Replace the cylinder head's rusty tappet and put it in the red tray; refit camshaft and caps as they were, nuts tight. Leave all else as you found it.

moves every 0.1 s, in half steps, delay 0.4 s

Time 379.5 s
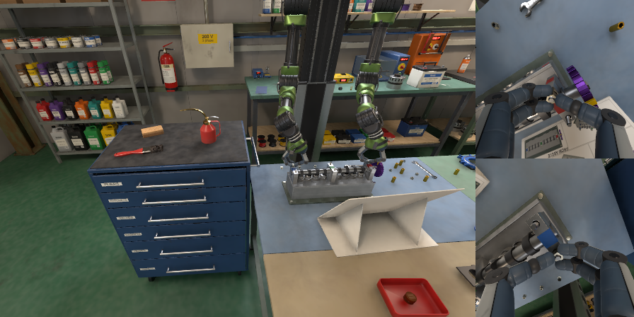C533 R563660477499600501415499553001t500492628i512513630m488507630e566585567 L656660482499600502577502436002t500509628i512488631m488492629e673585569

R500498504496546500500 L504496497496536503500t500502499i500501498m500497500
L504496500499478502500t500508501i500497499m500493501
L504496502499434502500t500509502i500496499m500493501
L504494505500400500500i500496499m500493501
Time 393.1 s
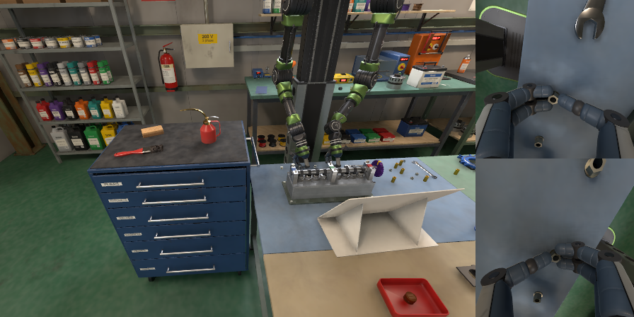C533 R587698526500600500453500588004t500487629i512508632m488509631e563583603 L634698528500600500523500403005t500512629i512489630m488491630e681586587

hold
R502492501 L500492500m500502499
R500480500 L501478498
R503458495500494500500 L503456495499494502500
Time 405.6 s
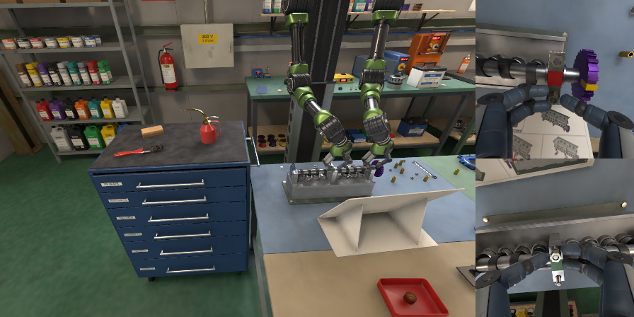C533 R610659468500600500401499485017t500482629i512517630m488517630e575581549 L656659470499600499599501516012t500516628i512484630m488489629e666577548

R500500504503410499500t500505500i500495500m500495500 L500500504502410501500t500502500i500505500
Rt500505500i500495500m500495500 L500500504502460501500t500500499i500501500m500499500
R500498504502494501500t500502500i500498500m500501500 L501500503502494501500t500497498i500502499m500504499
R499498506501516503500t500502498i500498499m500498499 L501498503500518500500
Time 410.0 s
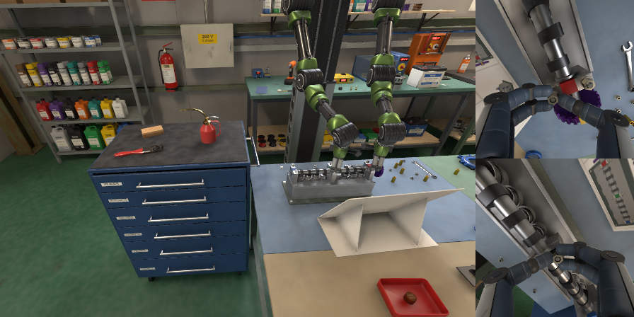C533 R610659468500600500449500414004t500490629i512510630m488511630e582571531 L656659470499600500551501586005t500512629i512489631m488491630e667569532

R501498498498646499500t500505497 L501498498496644498500m500503499
R501498498496640498500i500496498m500496498 L499498497496640498500i500508497
R500498500496632498500 L498498499496632498500
R500498500496612498500t500504498i500497499m500497499 L498500499496612500500t500495497i500505497m500502499
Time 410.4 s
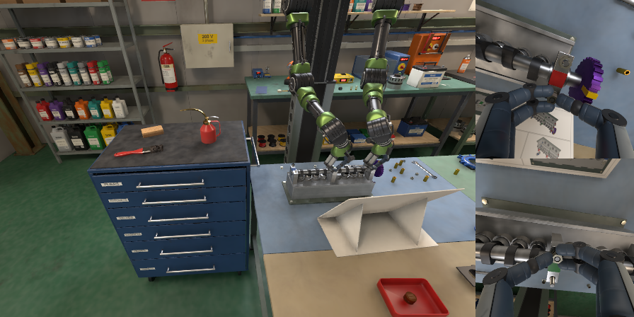C533 R610659468499600501402499482003t500490629i512510630m488511630e577579544 L657659470498600501598502518001t500510628i512490630m488493629e666575543

R500498500496570498500t500501500i500499500m500499500 L497500501496570500500t500499499i500501499m500501499
R502498501497516501500t500499500i500501500m500501500 L499498502497516501500t500501500i500499500m500499500
R501498503499454502500t500497500i500503500m500503500 L501498503497454501500t500503500i500497500m500497500
R500496504499408502500t500496499i500504500m500504500 L500496504499408502500t500503500i500496500m500496500
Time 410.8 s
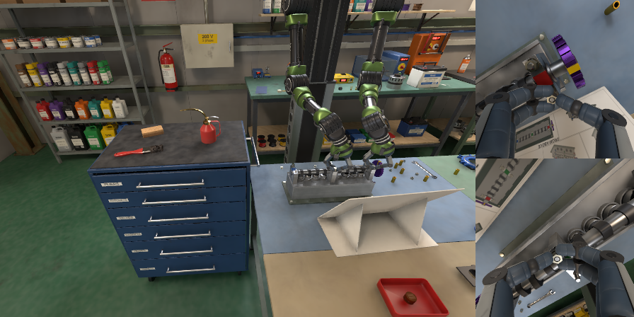C533 R610659467500600501420499560003t500490629i512510630m488510630e575583557 L656659469499600502580501440001t500510628i512490630m488493629e669581557

R499496506500378500500t500496500i500505500m500505500 L500494504500376500500t500504500i500495500m500495500
R500494504498362499500t500497500 L502496505500362500500i500496500m500496500
R500496504499356497500m500502500 L502496505501356498500i500498500
R500496504501354498500t500499500 L502498505503354499500t500501500m500497500
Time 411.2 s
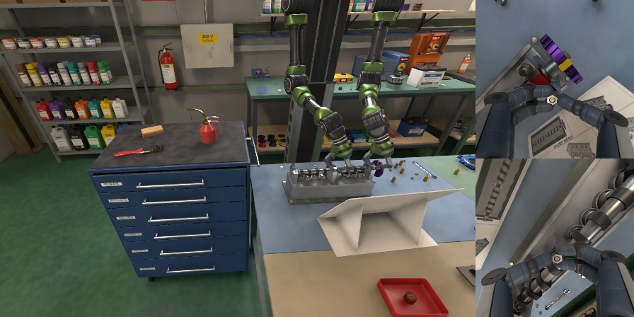C533 R610659467500600501423499564007t500488629i512511630m488512630e574584560 L656659469499600500577501436005t500512628i512488630m488492629e671583561

R500498504501354498500t500499500 L500496504504354500500t500501500
R500498504502352501500t500503500i500497500m500497500 L500498504504354502500t500498501i500503500m500502501
R500498504502352501500t500505500i500495500m500495500 L500498504502354501500t500496501i500504500
R501500507502358501500 L501500507502360501500i500504501
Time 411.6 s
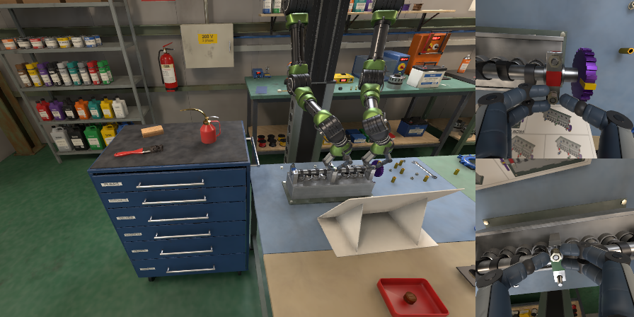C533 R610659468500600500401499489014t500484629i512515630m488516631e575581550 L656659470499600499599501512013t500515628i512484630m488487629e666578549

R499500506504400502500t500505500i500495500m500495500 L499500506504400502500t500500501i500505500m500504500
R500500504504450502500t500499500i500495500m500495500 L500500504504450502500t500502500i500505500m500504500
R501498503502488501500i500501500m500495500 L499500502502488501500t500502500i500500499m500504501
R500498504502508501500i500501500m500495500 L501500503500510500500i500499500m500504501
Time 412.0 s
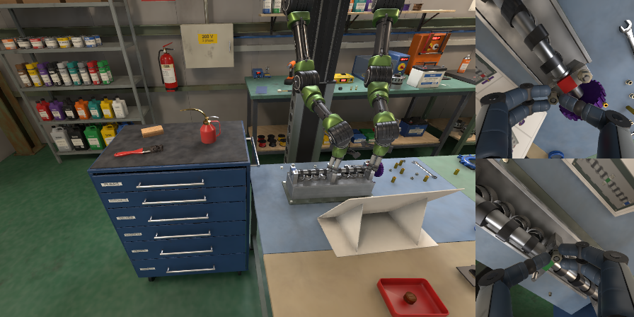C533 R610659468500600499445499417009t500487629i512513631m488513631e580574535 L656659470500600499555501584009t500513629i512487630m488488630e666571535

R502498505499548502500m500494500 L503498504499550502500m500505500
R503498506499594502500t500502499i500498499m500498498 L504498505499594502500t500498499i500501500m500501499
R504500505499630502500t500505497i500495498m500496497 L504498505499628502500t500494497i500505498m500503498
R504500505500642500500t500509495i500492496m500494496 L503498504498642499500m500502498
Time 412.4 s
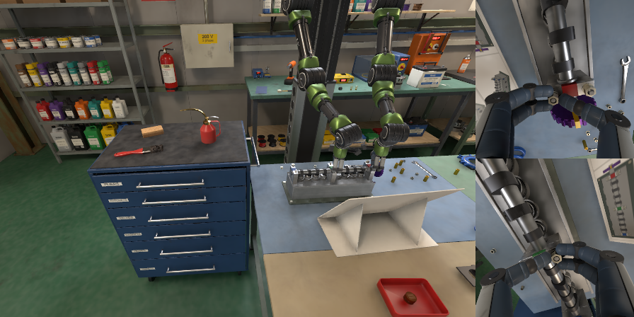C533 R609659468501600500474500403006t500487630i512510631m488510631e583569528 L656659470500600500526500597007t500514630i512490631m488491630e668568531

R504498502502646501500t500509495i500492496m500492495 L502498501498648499500
R503498499500646500500t500507496 L503498499498648499500t500496498i500506498m500502499
R504498497500648500500t500507496i500492496m500492496 L503498499498648499500t500495498m500503499
R502498496498648499500 L501498498496646498500t500495497i500507497
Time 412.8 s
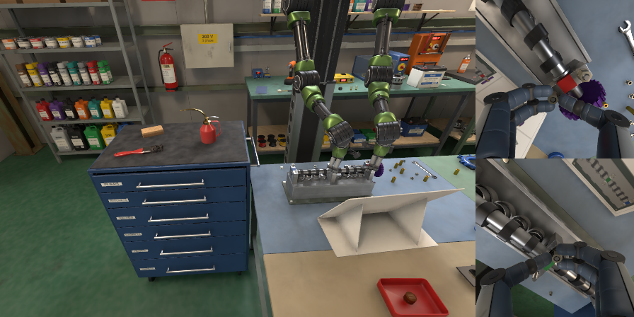C533 R610659468500600500428500431004t500488628i512511631m488509631e580574535 L656659470498600500571501570004t500512629i512489630m488494630e666570535

R499500497498642499500 L500500500496642498500t500494497i500508497
R497500501498634499500 L497500501496636498500i500508496m500503498
R497500501496604498500 L497500501496606498500t500493496i500509496
R500500500496562498500 L499500502496562498500t500492495m500503498
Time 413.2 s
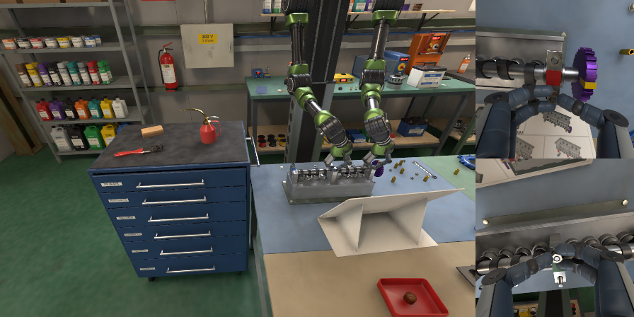C533 R610659468499600501400499509002t500490628i512510630m488508630e576581549 L656659470498600501600502491002t500511628i512489631m488495629e666577548

Li500509496
hold
R499500502
Lm500502499
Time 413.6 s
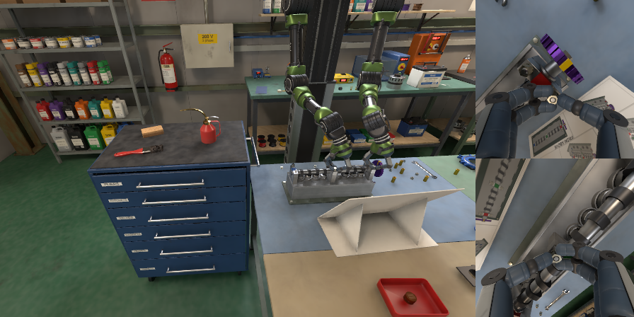C533 R610659467500600501432499573002t500489628i512509630m488507630e575584560 L656659469499600501568502427002t500511629i512490630m488496629e671582561

R500500500498498499500t500503498i500497498m500497498 L502500501t500496498i500504498m500501500
R503498499500494500500t500499500i500500501m500501500 L502498501498494499500t500501500i500501500m500499500
R502496501500468500500t500498500i500502500m500502500 L504498502500468500500t500502500i500499500m500498500
R501496503500432500500t500497500i500503500m500503500 L503496504500430500500t500503500i500497500m500497500
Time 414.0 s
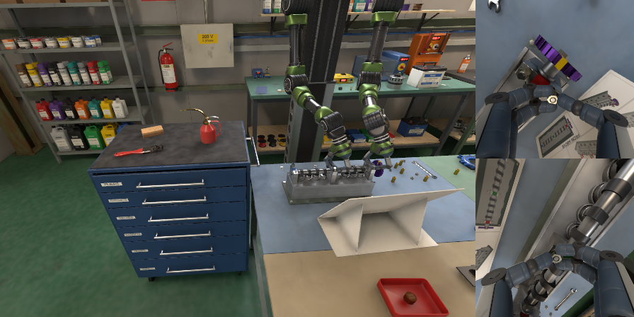C533 R610659467500600501436500577002t500489628i512510630m488507630e574584561 L656659469499600501564501423001t500511628i512490630m488497628e671583562

R500496504500396500500t500496500i500504500m500504500 L503494504500396500500t500504500i500496500m500496500
R500496504498374499500t500496500i500504500m500504500 L502494505500374500500t500505500i500495500m500490501
R500494504499362497500i500503500m500504500 L502496505500362500500t500503500i500495500m500488501
R502496505501356498500t500499500i500502500m500505500 L501496507503358499500i500498500m500488501
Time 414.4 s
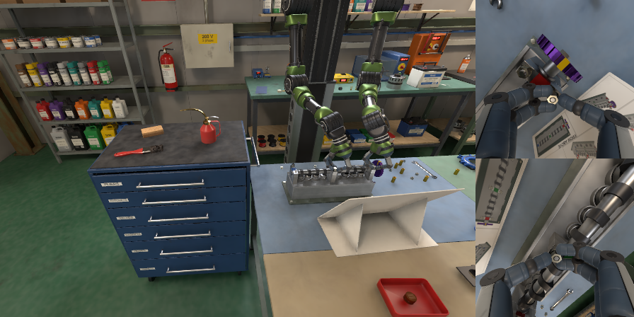C533 R610659467500600501429499570005t500487628i512511631m488509631e575584561 L656659469499600500571501430004t500513629i512489630m488496629e671583562

R502496505501354498500t500500501 L502498505503356499500m500493501
R502498505503352499500i500501500 L501496503503354499500t500500501i500501500m500499501
R502498505503352499500t500504501i500495500m500495500 L501498503503354499500t500496501i500505500m500504501
R499500506502352501500m500495500 L500500504502354501500
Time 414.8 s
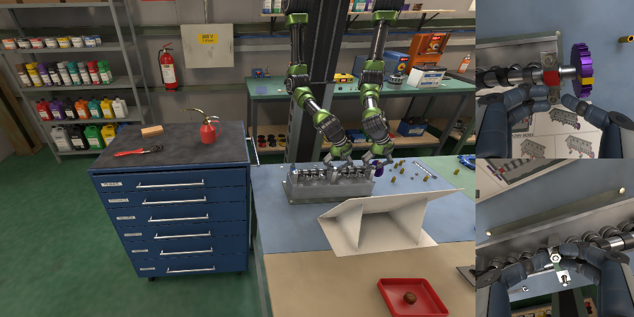C533 R610659468499600500400499504013t500483628i512515631m488513630e575582553 L656659470499600499600501497016t500517629i512483630m488486630e667579551

R499500506502368501500t500505500m500495500 L499502506504370502500t500495500i500505500m500505500
R499500506504416502500t500505500i500495500m500495500 L500500504504416502500t500495500i500505500m500505500
R500500504504464502500t500499500i500495500m500495500 L500500504502464501500t500499500i500505500m500505500
R500500504502496501500i500495500m500501500 L499500502499496502500t500501500i500499500m500505500
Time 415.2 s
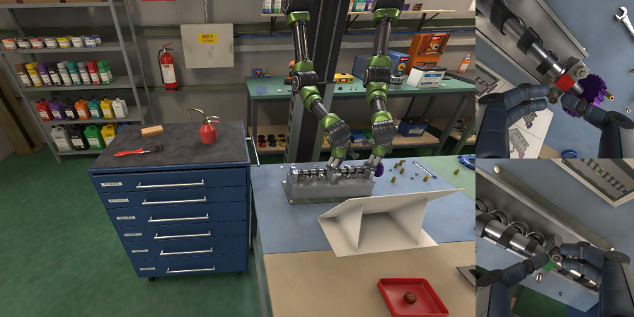C533 R610659468500600499433499426012t500485629i512514631m488514631e579575537 L656659470500600499567501574015t500516630i512485631m488483631e665571537

R501500507500520500500i500494500m500501500 L501500503499520502500i500499500m500506500
R501500507499564502500t500504499i500498499m500498499 L503498504499562502500t500497499i500502499m500502499
R502498505501606503500t500508496i500497497m500494497 L505498503497606501500t500493496i500506497m500503497
R502498505502634501500t500511494i500495496m500491496 L504498502497634501500t500490495i500509496m500504496
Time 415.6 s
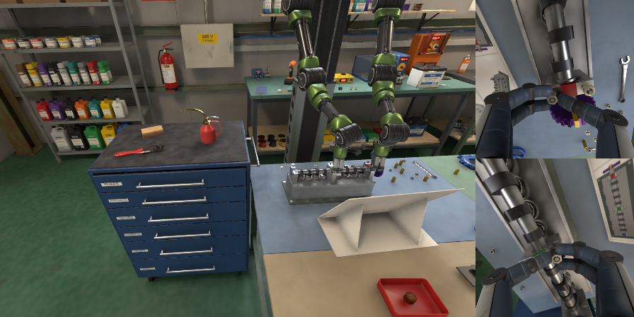C533 R610659468500600500474500403005t500487630i512509631m488510631e583569528 L656659471500600500526500597007t500512630i512489631m488489631e668568531

R503498504501644498500 L502498501498644499500i500510495
R502498501501648498500t500508495 L503498499499646497500m500504498
R502498501501648498500m500491495 L501498498499646497500
R500498500500648500500 L501496498496646498500i500508497
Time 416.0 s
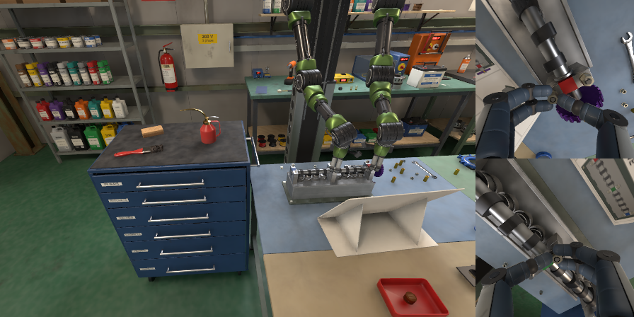C533 R610659468499600500439499420002t500489629i512507630m488511631e581572532 L656659470498600500561501579004t500511628i512488630m488492630e667570534

R500498500498646499500 L501498498496642498500t500493496
R500498500498638499500 L500498500496636500500i500509496m500504497
R502498501497628496500t500507496m500492496 L498500499496626498500i500508496m500504497
R502498501497590496500t500503499i500498499m500497499 L500500500496588500500t500497499i500503499m500502499
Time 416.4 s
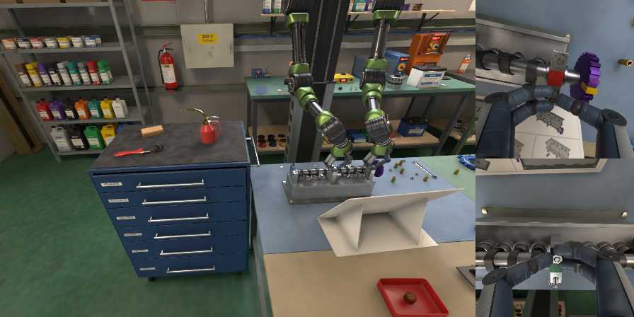C533 R610659467499600501400499494002t500490628i512507630m488511631e576580546 L657659470498600501600502505002t500510628i512489630m488492630e666576545

R504498502497544496500t500499500i500501500m500501500 L499498502496540500500t500501500i500499500m500499500
R503498504498480499500t500498500i500502500m500502500 L501498503497478501500t500502500i500498500m500498500
R502496505498430499500t500497500i500504500m500503500 L500496504500428500500t500503500i500497500m500496500
R501496507498392499500t500496500i500505500m500505500 L502494505500390500500t500504499i500495500m500495500
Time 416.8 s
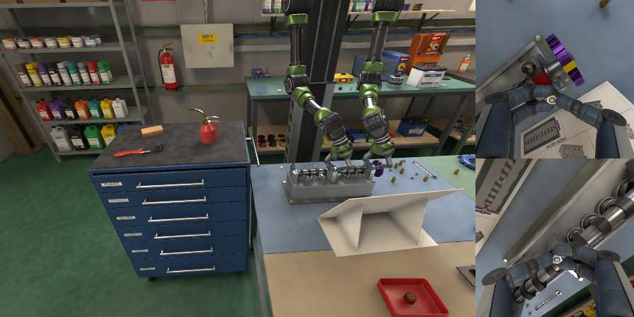C533 R610660467499600502426498567002t500489628i512506630m488510631e575584558 L656660469499600501574502432002t500510628i512489630m488492630e670582559

R501494507499370497500t500495500i500509500m500505500 L502494505500370500500t500505500i500494500m500493500
R502494505499360497500i500508500m500503500 L500496504500360500500t500505500i500496500m500494500
R502496505501356498500t500498501 L500498504503356499500t500503501i500499500m500497500
R501498503501354498500i500502501 L501498503503354499500
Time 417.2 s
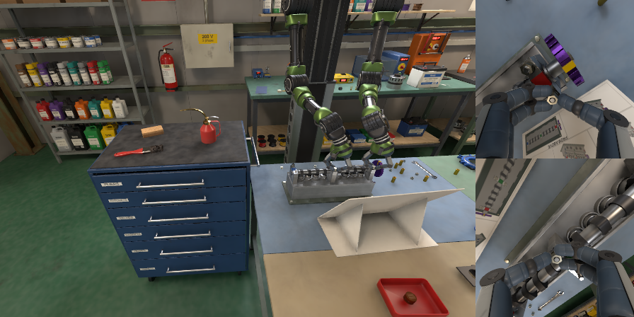C533 R610659467499600501418499557007t500487629i512509630m488513631e575584559 L656659470499600501582501443007t500512629i512487630m488489630e670582560

R501498503502354501500 L501496503503354499500
R500498504502354501500t500505500i500496501m500495500 L500498504502354501500t500496500i500504500m500505500
R499498506502354501500i500495500 L501500507504354502500t500495500i500504500
R499500506502378501500t500503500i500495500m500495500 L501500507504376502500i500504500
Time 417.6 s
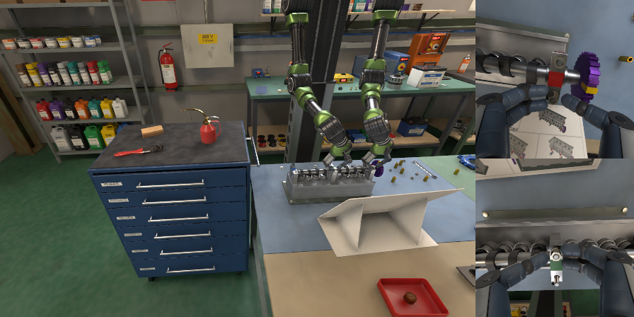C533 R610659468500600500403500478017t500483629i512517630m488516631e576581548 L656659470499600499597501522017t500517629i512483630m488484630e666577547

R494502506504426502500t500501499i500494500m500499500 L499500506504424502500t500496500i500505500m500505500
R489504508504472502500i500495500 L498500504502472501500t500496500i500500501m500505500
R486502509501498503500i500495500m500498499 L498498504500500500500t500496500m500505500
R485502510501526503500i500494499 L498498504499528502500t500501501i500499500m500505500
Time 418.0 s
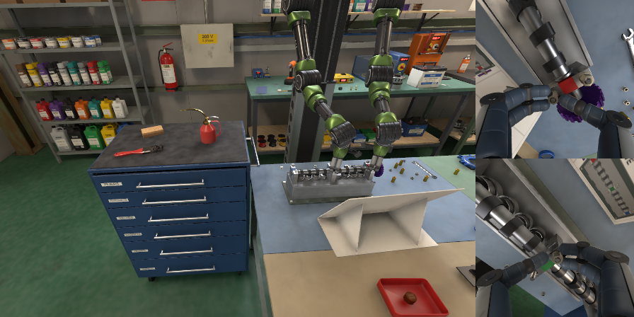C533 R611659468501600499454499411014t500483631i512514631m488514632e581573533 L656660470500600499546501589010t500514629i512486630m488487630e666570534

R488500509501570503500t500504498i500499499m500497499 L501498503499572502500t500499500i500502499m500500499
R489500508501612503500t500506497i500499499m500495498 L501498503499612502500t500496497i500506497m500502498
R493500505499638502500t500506497i500500499 L499498502498638499500t500492495i500508496m500503497
R497498501500646500500t500504498i500499499m500495498 L500498500498644499500t500491494i500508496m500504498
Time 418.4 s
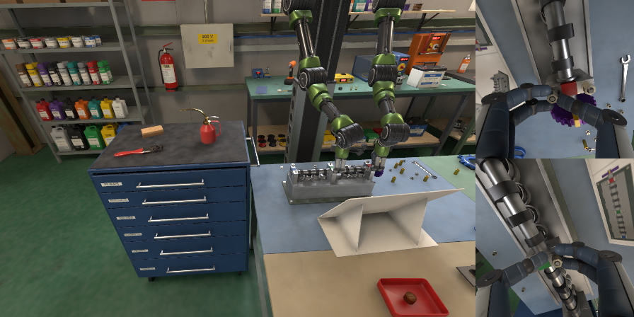C533 R611659468501600500473500404012t500482631i512508631m488515631e584569528 L657660471500600500527500596004t500510629i512486631m488492631e668568531

R499498502500648500500t500503498i500498499m500495498 L500498500498646499500m500504498
R500498500500648500500t500503499 L500498500498646499500
R500498500498648499500t500504498i500498499m500495497 L498496499498648499500i500508497
R499500502498644499500m500495497 L498498499496646498500
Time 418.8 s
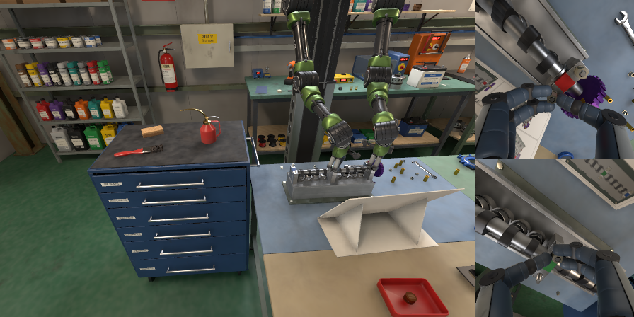C533 R610659468500600500421500438005t500488628i512506630m488513631e579575536 L657660470499600500579501562002t500510629i512488630m488494629e666571536

R498500504498638499500t500504498i500498499m500494497 L497500501496640498500
R497500505496624498500t500505498i500498499 L496500503496622500500
R500500504496584500500i500498499m500494497 L496500503496582500500
Rt500506497m500494497 L498500504497542501500
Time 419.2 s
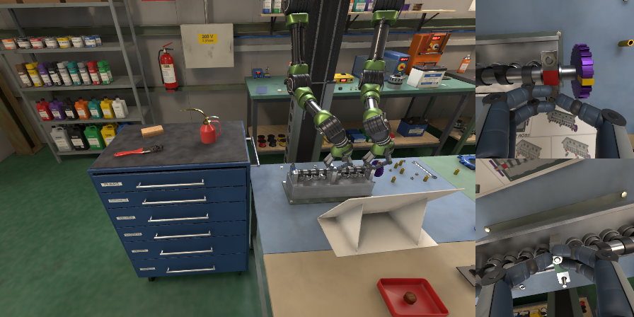C533 R610659467499600501400499509002t500489628i512504629m488512631e575581551 L657660470498600501600502491001t500509628i512488630m488494629e667578550

R500498504498514499500t500507496i500498499
R500498504i500496498m500493496
hold
Rt500507496 L501500503498500499500t500494496i500505497m500502499
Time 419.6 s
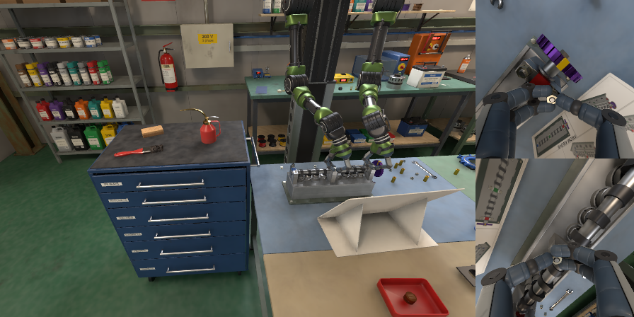C533 R609660467500600501434499575001t500489628i512503628m488511630e574584561 L656660469499600501566501425001t500510628i512488630m488494629e671583562

R503498504497498501500t500503498i500502500m500496498 L501498503498496499500t500498499i500502499m500501500
R505496503497486501500t500497501i500509502m500502500 L503498504498484499500t500501500i500499500m500499500
R504496505499450502500t500494502i500513502m500505500 L503496504500450500500t500502500i500498500m500498500
R503494506500414500500t500493502i500513502m500505500 L502494505500414500500t500503500i500496500m500496500
R501494507500384500500t500494502i500512502m500504500 L502494505500382500500t500504500i500495500m500494500
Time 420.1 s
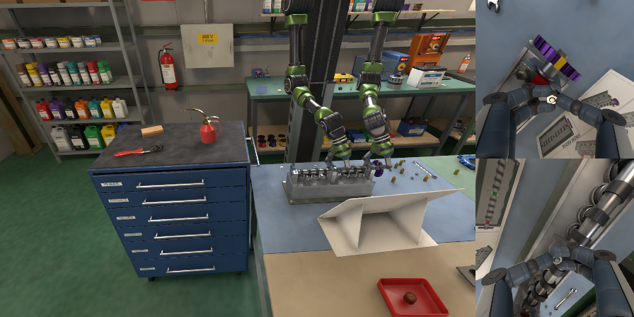C533 R609660467500600501436499577000t500490628i512502628m488511630e574584561 L656660469499600501564501423001t500510628i512488630m488494629e672583563

R500494504499368497500t500497500i500506501m500502500 L502496505500366500500t500505500m500491500
R501496503499358497500t500499500i500501500 L502496505503358499500t500505500i500499500m500491501
R501496503501354498500t500501500 L501498503503356499500t500503500m500492501
R501496503501354498500t500501500i500498500 L501496503503354499500t500501500m500497501
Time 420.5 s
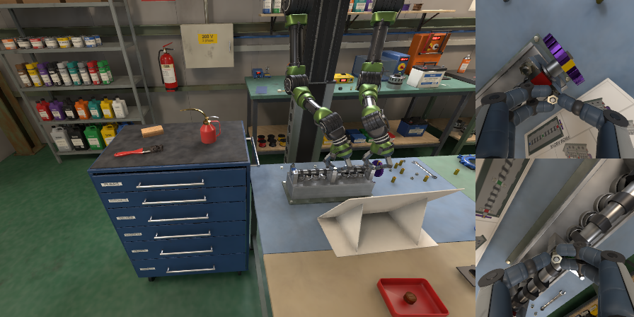C533 R610660467499600501419499559011t500485629i512513630m488515630e574584559 L656659469499600500581501441006t500512629i512486630m488492629e670582559

R498498504501354498500t500502500m500499500 L501496503503354499500t500499501m500501501
R500500504502354501500t500505500i500495500m500495500 L501498507502354501500t500496501i500504501m500504501
R500500504502356501500t500505500i500495500 L499500506502356501500m500505500
R500500504502390501500t500505500i500495500m500495500 L502502505502392501500t500495500i500505500m500505500
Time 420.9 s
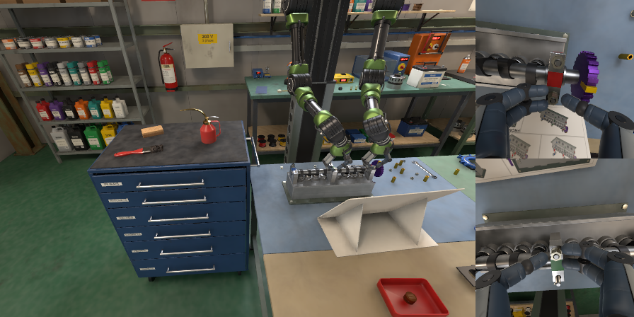C533 R610659468499600500402499482017t500482630i512517631m488516630e576580547 L656659470499600500598501519018t500518629i512483630m488483630e666576545

R498500504502440501500t500505500i500495500m500495500 Lt500495500i500505500m500505500
R499500502501484503500t500505500i500495500m500495500 L499500502501484503500t500495500i500505500m500505500
R499500502501504503500t500500499i500499499m500499499 L499500502501504503500t500495500i500505500m500505500
R501500503499542502500t500504497i500497498m500497498 L501500503499540502500t500501500i500506500m500505500
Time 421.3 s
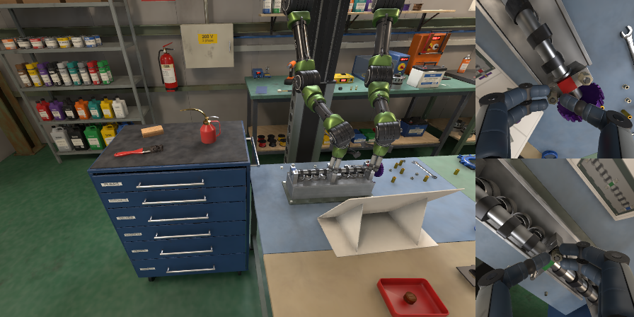C533 R610659468501600499451500413010t500487629i512514631m488513630e581572532 L656659471500600499549501587012t500514629i512486631m488485631e667570534

R503500504499586502500t500507494i500494496m500494496 L504500502499586502500i500506499m500506499
R503498504499624502500i500495497 L504500502497624501500t500498499i500504499m500503499
R502496501499640502500t500506496 L504500502498642499500t500493497i500503498m500503498
R502496501500646500500i500495497 L505500503498646499500t500490494i500505496m500504496
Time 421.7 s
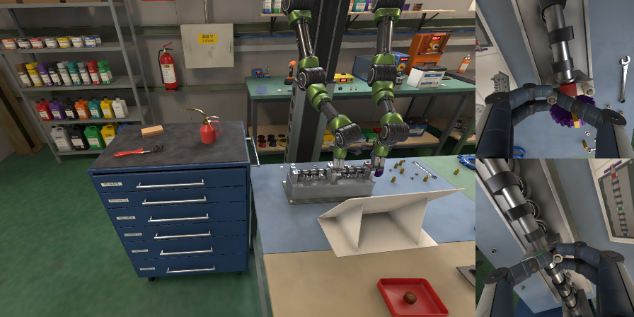C533 R610659469501600501473501404004t500489630i512511632m488512631e583569528 L656659471500600500526500596004t500510630i512490631m488489631e668568531

R501496498500646500500t500507496m500493496 L504500500498648499500t500488493i500508495m500507495
R501496498498646499500 L504500497498648499500
R501496498498646499500i500494497m500492496 L502498496496648498500i500508496
R500496500498642499500 L501498498496644498500
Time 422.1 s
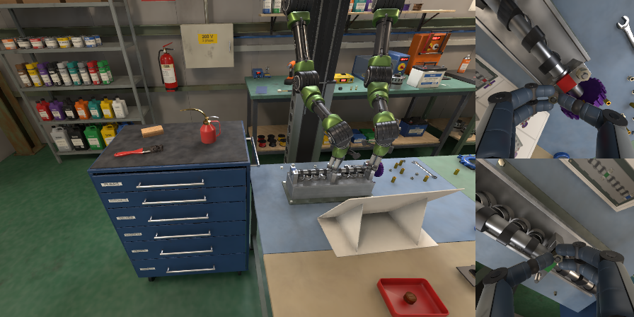C533 R610660468499600500424500435003t500491628i512510630m488511630e579575537 L656659470498600500576501565003t500512630i512491632m488492631e666572537

R500498500498634499500 L499500497495636497500
R500496500496610498500t500505498i500497498m500495498 L498500499495612497500t500491494i500507496m500507496
R502496501t500501500i500500499m500499500 Lt500496497i500503498m500502498
R501496503496512498500t500499500i500502500m500502500 L500498500496512498500t500504499i500496499m500496499
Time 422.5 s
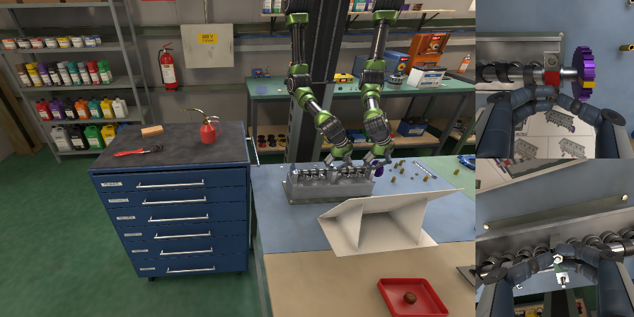C533 R610660467499600501401499516002t500491628i512510630m488511630e575582552 L657659470498600501599503485002t500510629i512491631m488491631e667579551

R500496504498452499500t500498500i500503500m500503500 L501496503498454499500t500507500i500493500m500493500
R499496506500410500500t500496499i500504499m500505499 L500494504500410500500t500508501i500493500m500492500
R499494506498378499500i500505500m500505500 L500492504500380500500t500507502i500493501m500493501
R499494506498364499500t500497499 L500496504501364498500t500503501i500497500m500497500
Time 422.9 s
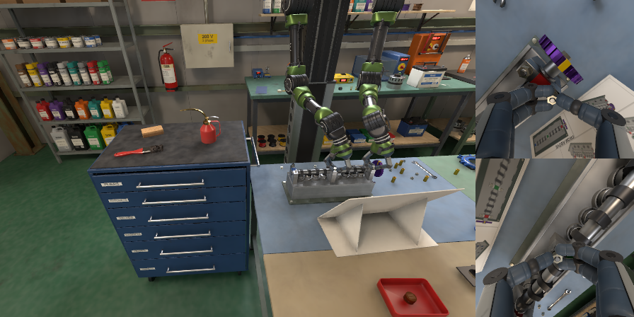C533 R610660467500600501432499574003t500490629i512510631m488511631e575584560 L656659469499600501568501427002t500510629i512491631m488491631e671583562

R500494504498356499500i500502500m500501500 L500496504503358499500t500501500i500499500m500499500
R499496502501354498500t500498500i500501500 L503498504504356497500t500499500i500501500m500501500
R501498503501354498500t500499501 L503498504503354499500
R501498503503354499500t500502501i500497500m500497500 L503498504503354499500t500496500i500503500m500503500
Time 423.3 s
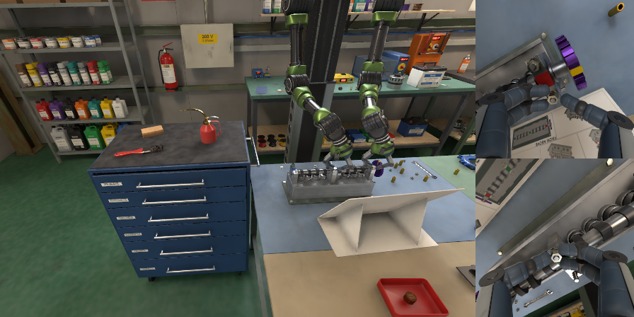C533 R610659468499600501409499540011t500486629i512513630m488515630e575583556 L656659470498600500592502460016t500517629i512484631m488484631e669581556

R500498504502354501500t500503501i500495500m500495500 L501500507504354500500t500495500i500505500m500505500
R499498506502360501500t500504501 L501500507504360502500t500495500i500505500m500505500
R499500506502400501500t500504500i500495500m500495500 L498500508504400502500t500499499i500505500m500505500
R498500504502450501500t500504500i500501500m500499500 L492502507504450502500i500501500m500505500
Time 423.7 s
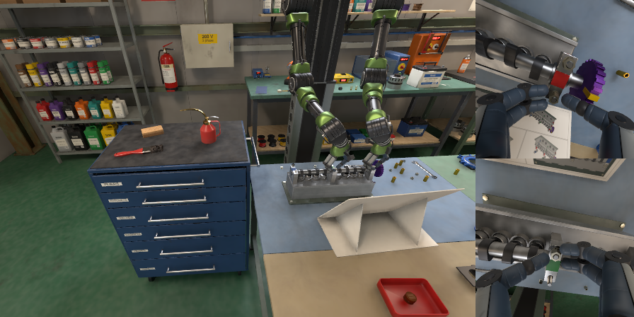C533 R610659468500600499410500457014t500484628i512515630m488516630e577578542 L656659470499600499590502543017t500517630i512483631m488484631e665574541

R498500504501488503500t500505500i500501500m500500499 L488502509502488501500i500501500m500505500
R498498504499510502500t500500501i500499500m500499500 L486500509501510503500i500501500m500505500
R498498504499550502500t500502499i500496499m500497499 L488498509499550502500t500497498m500500499
R499498502499594502500t500505496i500494497m500493497 L489498508499594502500t500495497i500503499m500501499
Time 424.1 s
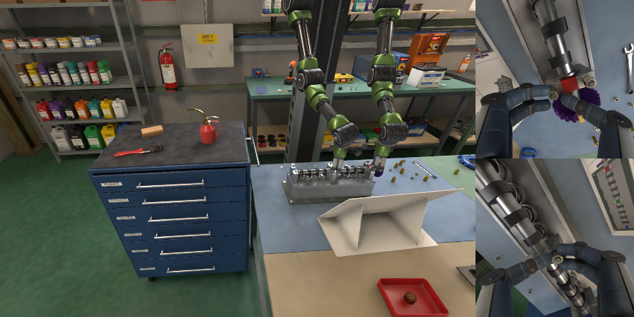C533 R610660468501600500469500405006t500488629i512511631m488513631e583570530 L658659470500600499531501595014t500517632i512485631m488488631e668569532

R499498502499628502500t500508494i500493496m500491496 L492498507499628502500t500494497
R499498502500642500500 L496498503498642499500i500504498m500501499
R500496500500646500500m500492496 L500496500498646499500t500496498i500504499m500502499
R498496499500646500500i500495498 L500498500498648499500t500497498i500504498m500502499
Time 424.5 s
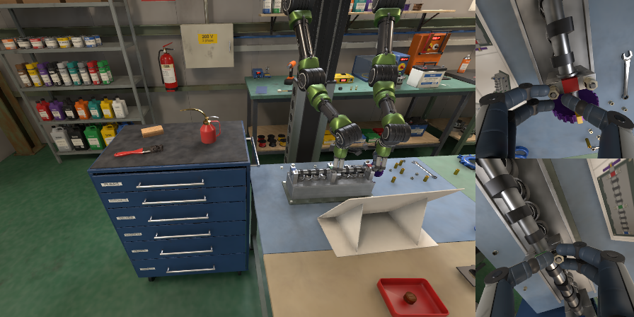C533 R610659469500600500467500406004t500490629i512510630m488514631e583571530 L658660470499600500533500594012t500518631i512485631m488493631e668568532

R498496499498646499500 L500496500498648499500t500497498m500502499
R498498499498646499500 L500496500496648498500t500496498i500504498m500502499
R496498503498640499500 L500498500496642498500i500505498
R494500503498634499500 L497500501496636498500m500502500
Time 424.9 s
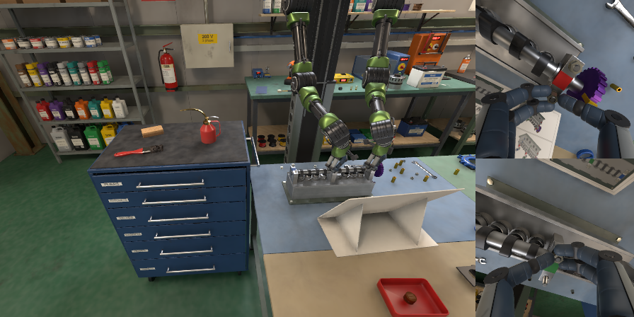C533 R610660468499600501410500457001t500491628i512508629m488512631e577578541 L657660470498600500590501544005t500512628i512487630m488494629e665574541

R495500504496602500500 L497500501496606498500t500496498i500506497m500503499
R497498505496560500500 L499498502496564500500t500495498
Lt500494497
L501498503i500506497m500502499
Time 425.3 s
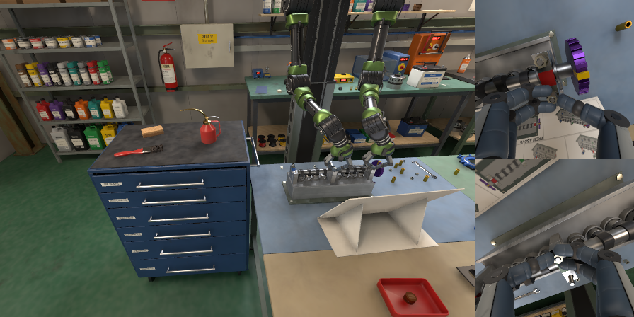C533 R610660467499600502409499541001t500491628i512507629m488511631e575583556 L656660469498600501592502461003t500511627i512488630m488496629e668581555

L501498503498502499500t500496498i500505498m500501500
hold
R502498505t500504498i500498499m500497498 L501498503498498499500t500498499i500503499
R503496504500494500500t500499500i500501500m500501500 L501498503498494499500t500500499i500500499m500500499
